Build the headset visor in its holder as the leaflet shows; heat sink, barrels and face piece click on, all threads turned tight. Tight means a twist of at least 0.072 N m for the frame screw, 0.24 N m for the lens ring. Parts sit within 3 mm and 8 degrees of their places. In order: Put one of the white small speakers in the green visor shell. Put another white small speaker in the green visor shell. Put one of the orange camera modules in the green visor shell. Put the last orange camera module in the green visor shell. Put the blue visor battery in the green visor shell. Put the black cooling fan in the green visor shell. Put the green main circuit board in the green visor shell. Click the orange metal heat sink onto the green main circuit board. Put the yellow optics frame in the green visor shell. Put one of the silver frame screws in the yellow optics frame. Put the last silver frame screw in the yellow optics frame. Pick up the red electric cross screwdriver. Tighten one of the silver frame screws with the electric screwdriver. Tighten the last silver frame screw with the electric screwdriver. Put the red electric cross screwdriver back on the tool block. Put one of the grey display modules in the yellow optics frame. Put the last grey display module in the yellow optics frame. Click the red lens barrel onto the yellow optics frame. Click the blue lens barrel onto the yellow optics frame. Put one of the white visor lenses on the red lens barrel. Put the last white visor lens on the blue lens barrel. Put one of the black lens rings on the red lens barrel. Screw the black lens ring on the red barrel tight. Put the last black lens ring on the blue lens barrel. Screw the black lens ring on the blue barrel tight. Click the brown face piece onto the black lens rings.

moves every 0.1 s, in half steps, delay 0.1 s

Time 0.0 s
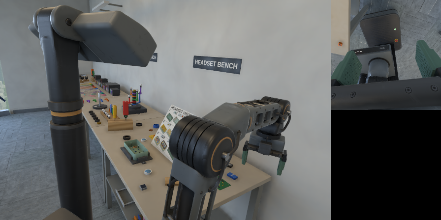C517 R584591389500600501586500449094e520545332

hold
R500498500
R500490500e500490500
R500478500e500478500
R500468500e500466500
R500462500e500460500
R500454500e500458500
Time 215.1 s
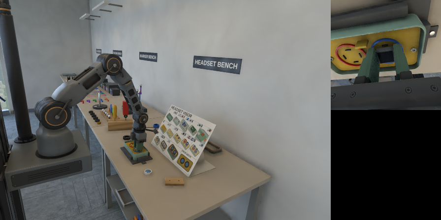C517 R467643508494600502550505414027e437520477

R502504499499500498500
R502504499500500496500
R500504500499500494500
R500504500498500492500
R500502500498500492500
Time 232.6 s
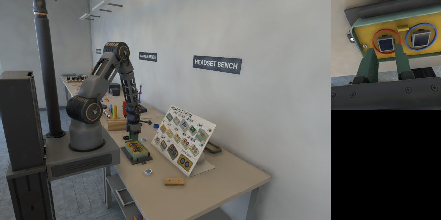C517 R459630521500600502551501414030e439502488

R499398498497500499500
R499396498
R500396500
R502398499
R500402500
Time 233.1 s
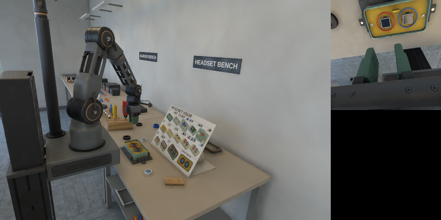C517 R459602521501600501551501414030e426491467

R501422502
R501446502
R503474501
R500492500
hold
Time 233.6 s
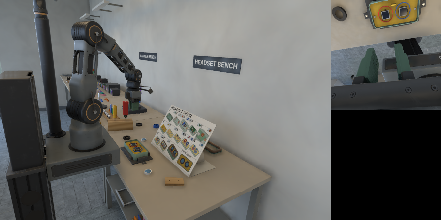C517 R459586521501600501551501414030e422490460

hold
hold
B507500500
B518500500
B531500500
B543500500
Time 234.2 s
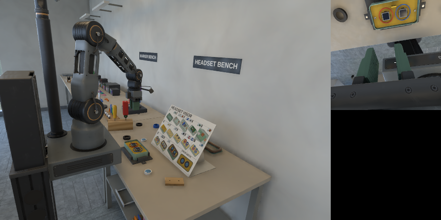C517 R463586524501600501551501414030e428490464

B551500501
B558500501
B562500501
B562500501
B560500501
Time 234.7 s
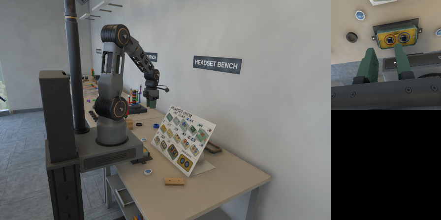C517 R490586539500600501552501414030e455490480

B555500501
B547500500
B538500500
B527500500
B513500500
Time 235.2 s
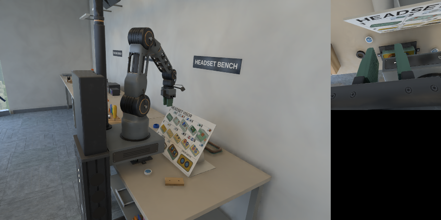C517 R512586553500600501552501414030e476490492

hold
hold
hold
hold
hold
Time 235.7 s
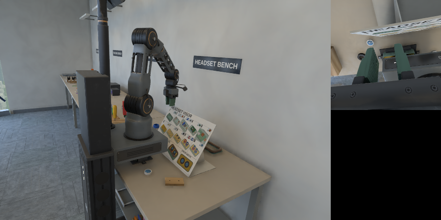C517 R513586554500600501552501414030e476490492

R500496500500500500534
R507476506500504500500
R518460514500512500500
R547468535500532500500
R575490560500550500500
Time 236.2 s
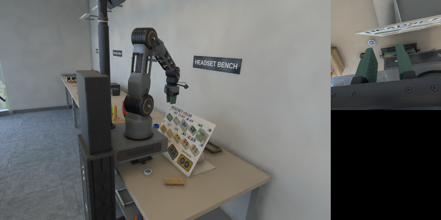C517 R516581556501600501545501411043e478490494

R583510578500558500500
R573526581500560500500
R546552580500556500500
R521576578502550499500
R500588575502542499500
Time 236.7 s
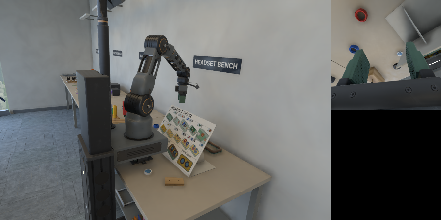C517 R534588577500600500494500400064e493499517

R489592571502536499500
R485594567502534499500
R485596562502532499500
R488592550502526499500
R492586535502518499500
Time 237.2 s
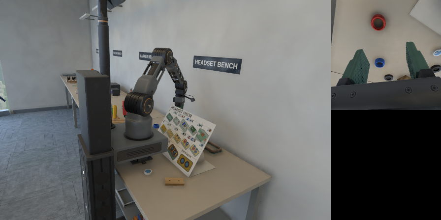C517 R532614595500600500461500408064e499515536

R493580523502512499500
R495576513
R496568506500502500500
R499562503
R501554502
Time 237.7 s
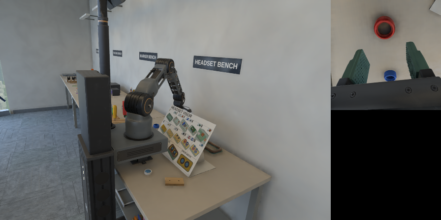C517 R530635600500600500454500411064e502528544

R500544500
R500524500
R499508498
hold
R500500500
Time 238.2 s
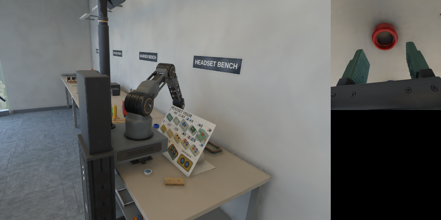C517 R530643600500600500454500411064e503532546

hold
hold
R500518500
R498536501
R498542501
R501540502
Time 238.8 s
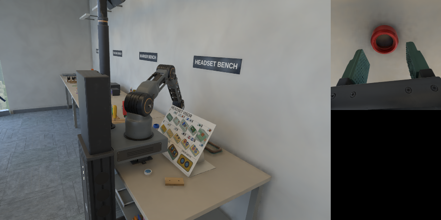C517 R530648600500600500454500411064e504536548

R501536502
R500530500
R500516500
hold
hold
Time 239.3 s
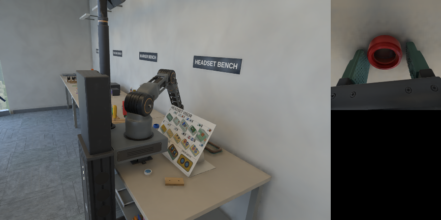C517 R530655600500600500454500411064e505541550

R499500498500502500460
R499500498500502500460
R500498500500500500460
hold
R500500500500500500460
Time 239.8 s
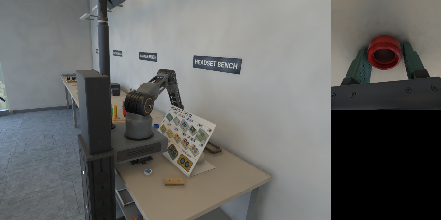C517 R530655600500600500453500412050e505541550

R500500500500500500490
R500500500500500500490
R500500500500500500490
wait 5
R499476498
R491452495500494500500
R466442485500480500500
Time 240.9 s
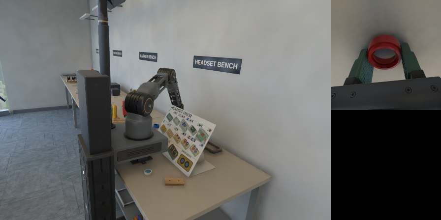C517 R530650600501600501455501411049e504536548

R436452472500464500500
R415482465500452500500
R410516463500448500500
R426536469500456500500
R447542476498468501500
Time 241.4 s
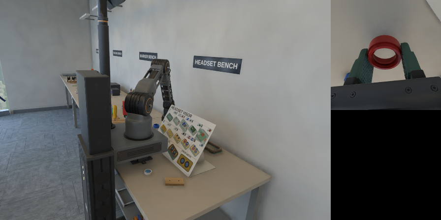C517 R509648591501600501494501400049e493526547

R472542487499484503500
R492534497501496502515
R500518500
R500504500500500500500
hold
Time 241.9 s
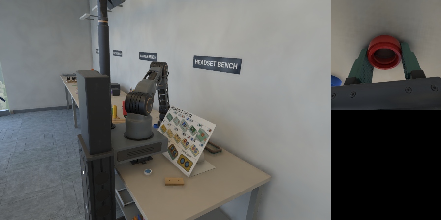C517 R505655589500600501501501400049e493530550

hold
hold
hold
hold
R502472499
R506442499
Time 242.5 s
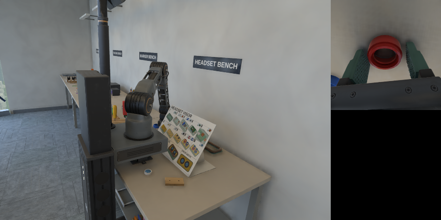C517 R506653589500600501501501400064e493528549

R510436498
R511448499
R507470501
hold
hold
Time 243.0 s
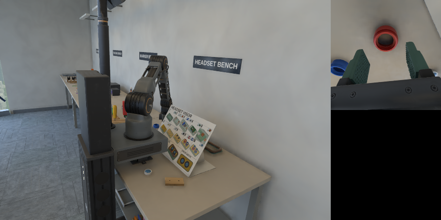C517 R507641589500600501501501400064e492521544

R500500500
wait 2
R500518500
R503536501
R503544501
R500540500
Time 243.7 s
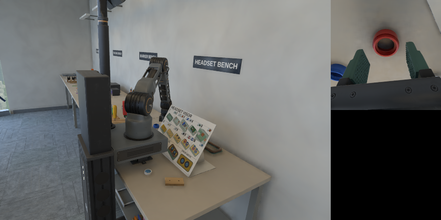C517 R508648589500600501501501400064e493525547

R500534500
R500528500
R500516500
hold
hold
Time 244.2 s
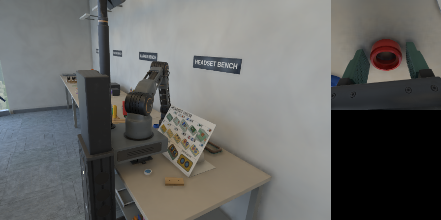C517 R508654590500600501501501400064e494530549

R500500500500500500460
R500500500500500500460
R500500500500500500460
hold
R502500499500500500460
R502500499500500500460
R499500498500500500490
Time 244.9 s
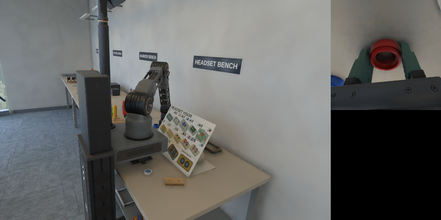C517 R508654589500600501501501400049e494530549

R499500498500500500490
R500500500500500500490
hold
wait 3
R500478500
R500458500
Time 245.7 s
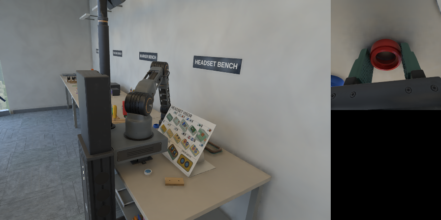C517 R508653589500600501501501400049e494530549

R500454500
R499460498
R500476500
hold
hold
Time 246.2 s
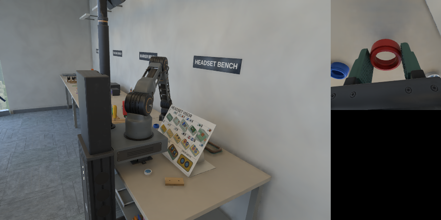C517 R508644589500600501501501400049e492522545

hold
hold
B493500500
B482500500
B469500500
B458500500
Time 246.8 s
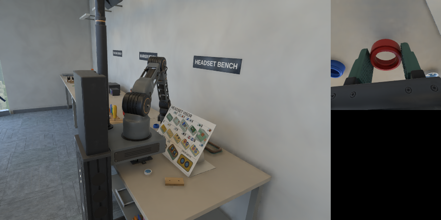C517 R501644586500600501501501400049e486523541

B448500500
B442500499
B439500499
B438500499
B440500500
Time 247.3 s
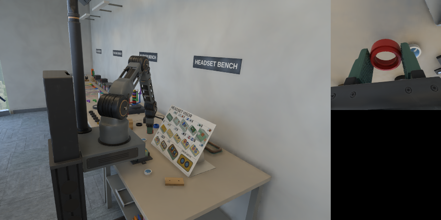C517 R474644569500600501501501400049e459522525

B445500500
B454500500
B463500499
B475500500
B488500500
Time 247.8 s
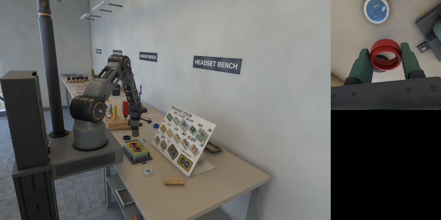C517 R454644557501600501501501400049e439522513

hold
hold
hold
hold
R500474496500498500500
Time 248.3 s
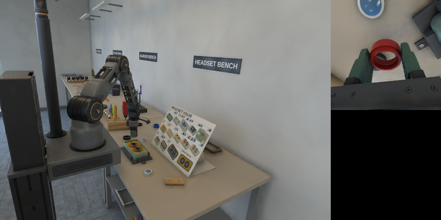C517 R454644557500600501501501400049e439522513

R501452484500494500500
R507454448499480503500
R512468413498464505500
R516482393499456507500
R516492389498454505500
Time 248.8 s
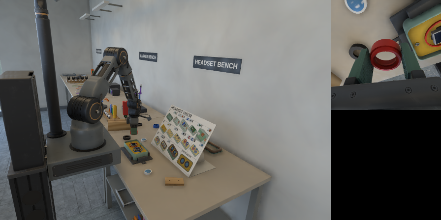C517 R456634540497600501525501403049e440511501

R514500394497454504500
R512508408495460504500
R507522444497476504500
R503534479
R500524496
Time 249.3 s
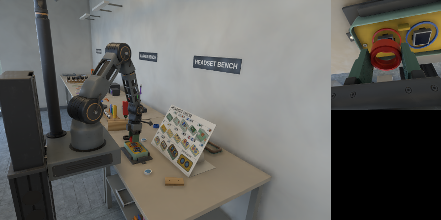C517 R459638521494600498551501414049e445509496

R500508500
hold
hold
hold
R501508502
R501514502
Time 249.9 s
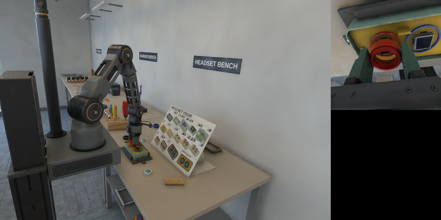C517 R459639521494600498551501414049e446510497

R501512502
R500508500
R500504500
R503502501501500497500
R503502501503500496500
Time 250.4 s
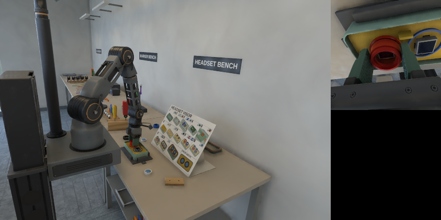C517 R459642521495600498551501414049e447512499

R500504500504500494500
R498504501506500493500
R498504501504500494500
hold
hold
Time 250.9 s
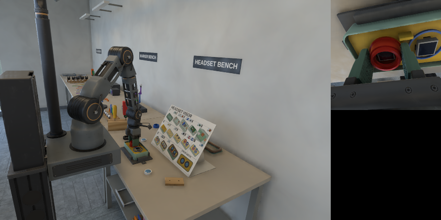C517 R459643521500600501551501414049e446512499

hold
R500506500
R500512500
R500516500
R500522500500500500500
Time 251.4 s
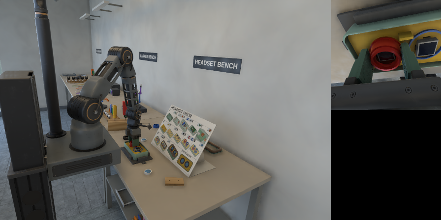C517 R459643521500600501551501414049e446512499

R500526500
R500528500
hold
hold
R499516498
R499510498
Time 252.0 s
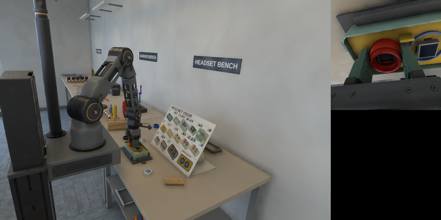C517 R459644521501600501551501414049e446512500

R499506498
R499502498
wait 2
R500500500500500500510
R500500500500500500503
hold
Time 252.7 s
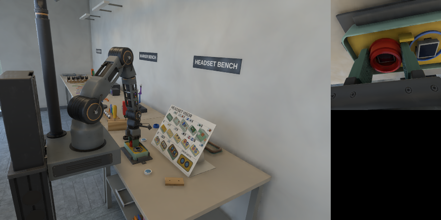C517 R459644521501600501551501414051e446512500

hold
hold
hold
hold
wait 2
R500488500
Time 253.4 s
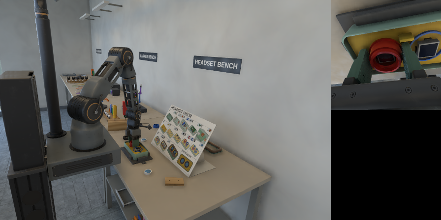C517 R459644521500600501551501414052e446512500

R500476500
R500472500
R500476500
R500486500
hold
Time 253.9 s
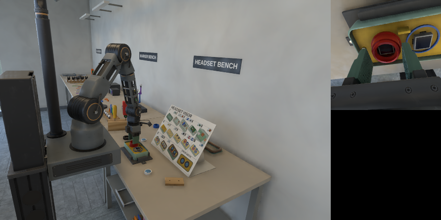C517 R459638521500600501551501414052e444508496

hold
R500500500500500500481
hold
hold
hold
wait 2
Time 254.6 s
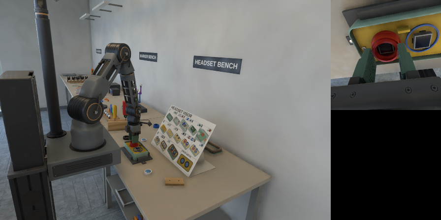C517 R459638521500600501551501414033e444508496

hold
hold
R500504500
R500508500
R500508500
R500506500
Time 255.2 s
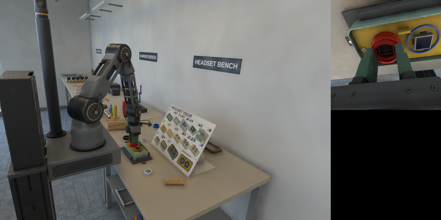C517 R459639521500600501551501414033e444509496

hold
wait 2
R500508500
R500514500
R500520500
R500526500
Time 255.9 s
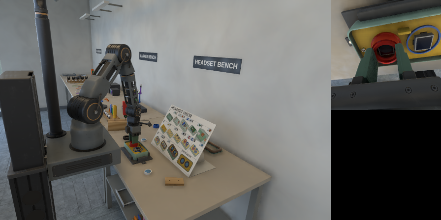C517 R459639521501600501551501414033e444509497

R500532500
R500536500
hold
R500534500
R502502504
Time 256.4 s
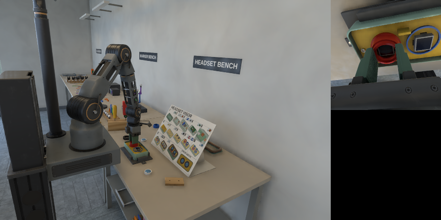C517 R459639521501600501551501414033e445509497

hold
hold
hold
hold
R498500496
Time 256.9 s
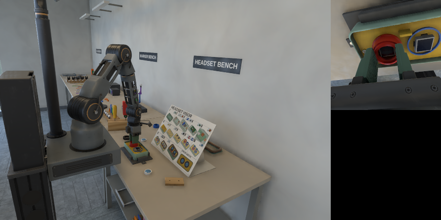C517 R459639522500600501551501414033e444509497

R497496493500500500526
hold
hold
hold
hold
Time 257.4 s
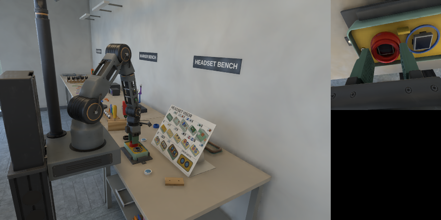C517 R459639521500600501551501414054e444509496

hold
hold
hold
R500508500
R502516499
R502520499
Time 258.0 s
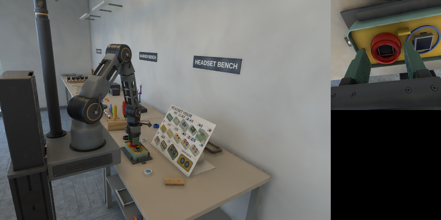C517 R459640521500600501551501414059e445510497

R500518500
hold
R500502500
R500500500500500500460
R500500500500500500460
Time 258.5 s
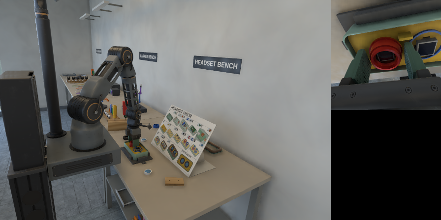C517 R459643521501600501551501414059e446512499

R500500500500500500460
R500500500500500500460
R500500500500500500490
R500500500500500500490
R500500500500500500490
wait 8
R500498500
R500496500
hold
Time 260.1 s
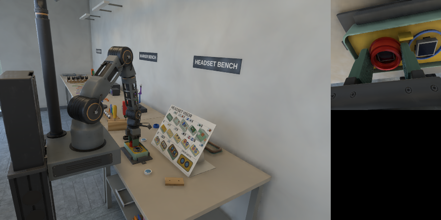C517 R459643521500600501551501414049e446511499

hold
hold
R502500499
R502502499500500500510
R500502500500500500503
hold
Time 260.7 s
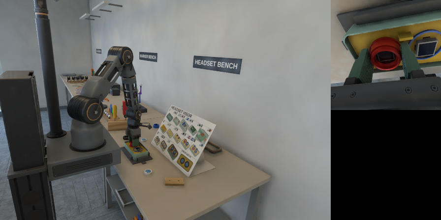C517 R459643521500600501551501414049e446512499

hold
hold
hold
hold
hold
R500468500
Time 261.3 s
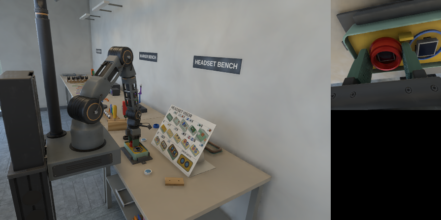C517 R459643521500600501551501414052e446512499

R500434500
R499408498
R499398498
R499410498
R500434500
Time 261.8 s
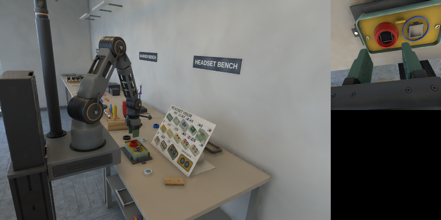C517 R459622521500600502551501414052e436497482

R503466501
hold
R500500500
hold
B501500500
